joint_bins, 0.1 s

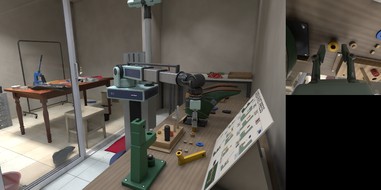R joints -63 89 133 133 0 -90 138, 385 643 49, 0 0 -100, 97 25 0, 45. Torso joints 597. Base. Camera 1337 843 420, -86 -46 -22, -46 89 -3

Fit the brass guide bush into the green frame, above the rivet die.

128 128 128 128 128 128 128 118 128 128 128 128
